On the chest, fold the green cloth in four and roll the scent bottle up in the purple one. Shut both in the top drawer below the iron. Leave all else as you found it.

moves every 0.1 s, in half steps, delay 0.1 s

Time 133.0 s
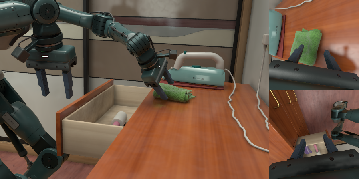C514 R454545418506597525403500524055e388509368 L535557486553576538465561428065e472501531

L517508539
L515504536500500500460
L513500530500500500460
L510500522500500500460
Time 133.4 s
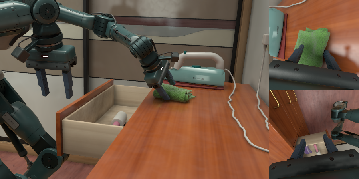C514 R454545418506597525403500524055e388509368 L538559493553575539466562429060e473502536

L506500513500500500460
L503500505500500500460
L501500502500500500463
hold
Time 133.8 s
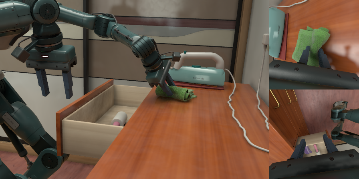C514 R454545418506597525403500524055e388509368 L539559495553575539465562429024e473502538

hold
hold
hold
L500498500
L501492502496500501500
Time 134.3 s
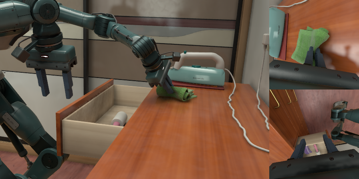C514 R454545418506597525403500524055e388509368 L539559495553575539465562429008e473502538

L502484503491500504500
L504472509483500507500e510476532
L505460511476500512500e507474549
L505448514470498513500e505474557
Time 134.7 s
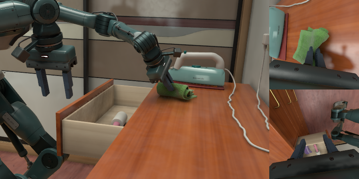C514 R454545418506597525403500524055e388509368 L539555496551579535464556426008e474500542

L501444516467498516500
L497444517466494514500
L494446519466492514500
L490448521467490513500
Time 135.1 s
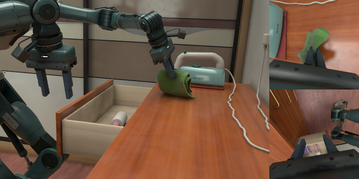C514 R454545418506597525403500524055e388509368 L540544499542589517461535415008e475495554

L490450521469490512500
L491462516475492510500
L494476509484494509500
L498490504
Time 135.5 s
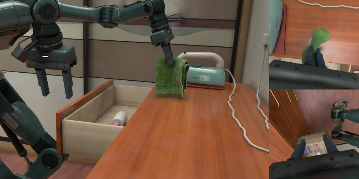C514 R454545418506597525403500524055e388509368 L538534504534594500465513407008e474493563

L501498502496498501500
L500500500
hold
hold
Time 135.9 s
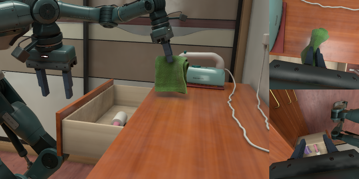C514 R454545418506597525403500524055e388509368 L538533504532595497466509406008e474493565

hold
L491502511498498501500
L477502526497498502500
L456502550494496502500
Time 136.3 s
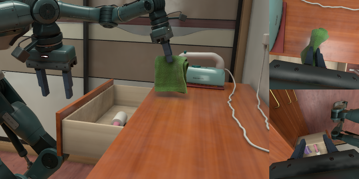C514 R454545418506597525403500524055e388509368 L537533505532595498466509406008e474493566

L442502567494494502500
L431504579495494503500
L426504583495494503500
L425506586494492502500
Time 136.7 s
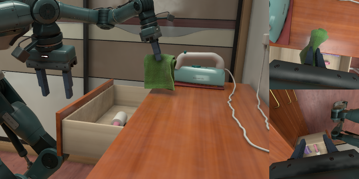C514 R454545418506597525403500524055e388509368 L526533518532595496469506405008e468495583

L426506583494492502500
L428506586495494503500e426486590
L434508587495494503500
L449520589495494503500
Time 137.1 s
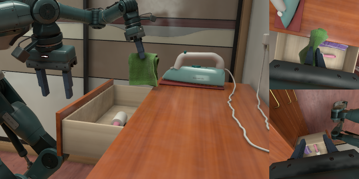C514 R454545418506597525403500524055e388509368 L511534536531595494474502404008e455495603

L469530592
L488540596
L499546598
L504552597
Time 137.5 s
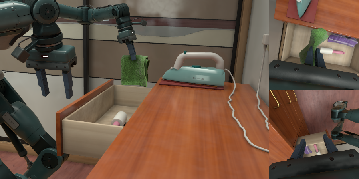C514 R454545418506597525403500524055e388509368 L505540556530595493476500403008e438492617

L506554593
L506562576
L507570556
L506582537
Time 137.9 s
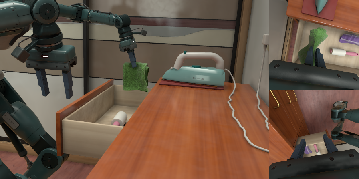C514 R454545418506597525403500524055e388509368 L506552574530595492476500403008e428489622

L506586523
L506584508503500501500
L503578498509500499500
L501570480514498495500
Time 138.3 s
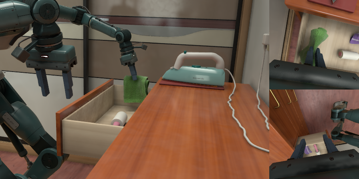C514 R454545418506597525403500524055e388509368 L507569580530595494476501403008e429492621

L500560468518498495500
L496554459524498496500
L494550456528498495500e545542464
L491546452530498491500e546544458
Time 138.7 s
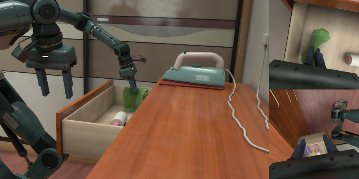C514 R454545418506597525403500524055e388509368 L507583574533594506476514404008e436501616

L491542452530500491500
L490540454529500492500
L491536455527500493500
L491532455524500493500
